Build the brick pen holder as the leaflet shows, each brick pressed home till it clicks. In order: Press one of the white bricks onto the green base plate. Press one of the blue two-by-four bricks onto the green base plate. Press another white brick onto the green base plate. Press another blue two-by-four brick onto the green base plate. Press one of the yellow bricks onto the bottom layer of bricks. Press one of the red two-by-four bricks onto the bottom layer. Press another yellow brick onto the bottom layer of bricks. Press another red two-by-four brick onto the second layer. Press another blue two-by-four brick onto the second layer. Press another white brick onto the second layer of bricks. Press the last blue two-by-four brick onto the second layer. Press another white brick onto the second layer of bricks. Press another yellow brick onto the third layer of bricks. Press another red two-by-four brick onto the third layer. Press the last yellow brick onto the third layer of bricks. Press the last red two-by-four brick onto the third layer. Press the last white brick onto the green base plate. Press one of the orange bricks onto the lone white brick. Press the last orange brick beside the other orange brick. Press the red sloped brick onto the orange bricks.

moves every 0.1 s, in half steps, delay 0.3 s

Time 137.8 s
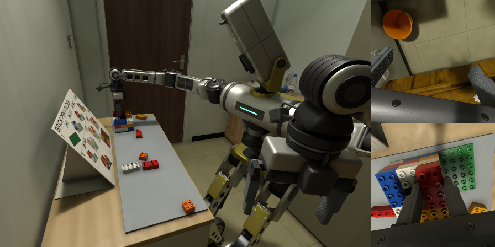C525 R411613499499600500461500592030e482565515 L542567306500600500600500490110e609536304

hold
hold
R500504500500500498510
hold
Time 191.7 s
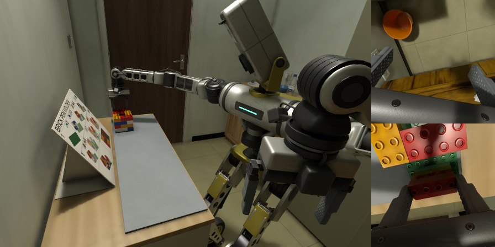C525 R409615514500600499408500460062e481564515 L541568306500600500600500490110e609535304

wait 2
R500502500
R500506500
R500508500
R500508498
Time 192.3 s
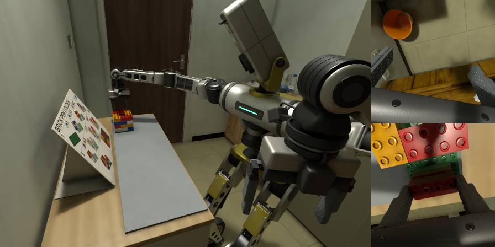C525 R409616514500600500408500461062e481564515 L541567306500600500600500490110e609535304

R500512498
R500516500
R500526500
R500530500
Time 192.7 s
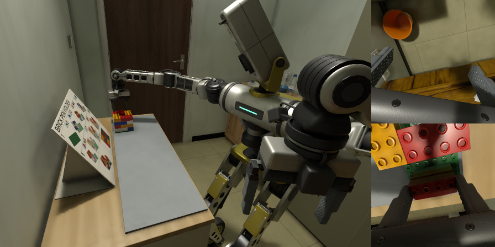C525 R409617514500600500408500461062e481565515 L541567306500600500600500490110e609535304

R500518500
R500504500
R500502500
hold
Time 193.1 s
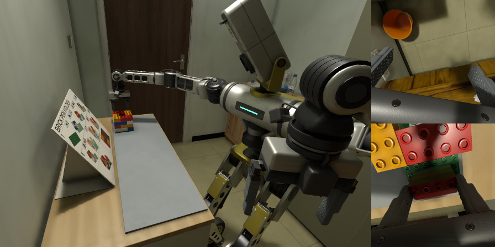C525 R409618514499600500408499461062e481565515 L542568306500600500600500490110e609535304

hold
hold
R500502500500500500510
hold
hold
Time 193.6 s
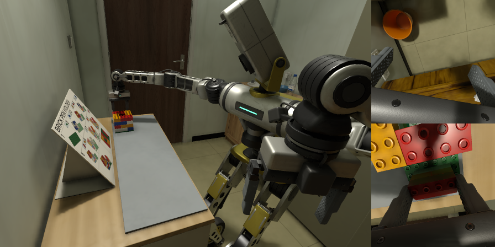C525 R409618514500600499408499461062e481565515 L541567306500600500600500490110e609535304

hold
R500490500
R500476500
R502458502
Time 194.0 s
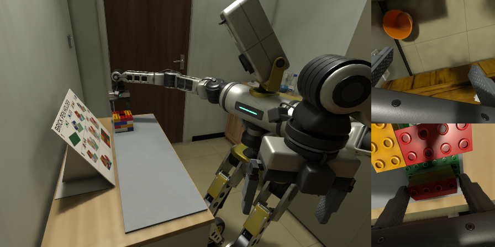C525 R409618514500600499408499460072e481565515 L541567306500600500600500490110e609535304

R506440501
R513426505502500500538
R523418510
R536416514
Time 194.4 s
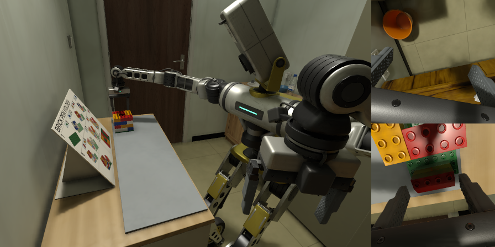C525 R409611515500600499408499461072e481564515 L541567306500600500600500490110e609535304

R544418519
R540438518
R525468509
R515486505
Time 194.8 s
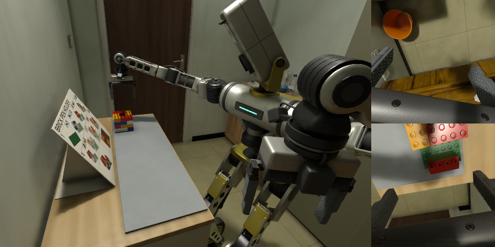C525 R415593517499600500408500461110e484561518 L541567306500600500600500490110e609535304

R511492505
R511492505
R510492503
R511492505498500498500
